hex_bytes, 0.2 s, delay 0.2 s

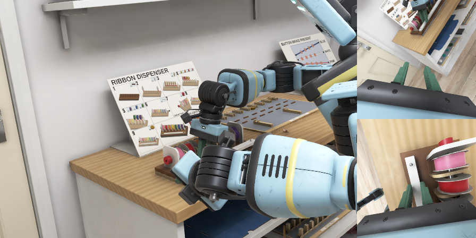R 37 479 1180, -21 97 -10, -66 -6 75, 21. L -10 377 794, -25 50 83, 67 71 -22, 40. Base. Camera 523, -2 28 96, 100 8 0

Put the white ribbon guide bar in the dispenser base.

8008048067FD7F37EFFFF800800800800800800A28800800800
